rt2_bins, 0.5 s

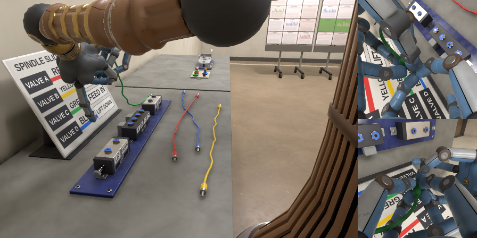R 727 64 228, 12 64 -76, 71 47 52, 15, tips 0 -18 178, 18 0 179, 0 17 179, -18 0 179. L 730 84 201, -1 -77 -64, -100 2 -1, 0, tips 0 10 164, 115 0 177, 0 -9 163, -114 0 178. Base. Camera 359 855 414, 15 -91 -38, -99 -16 0

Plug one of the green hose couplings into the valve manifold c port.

0 128 128 128 128 128 128 255 128 144 118 104 128 111 128 104 111 152 128 111 128 128 128 128 128 128 255 128 128 128 128 128 128 128 129 128 127 128 128 128 128 128
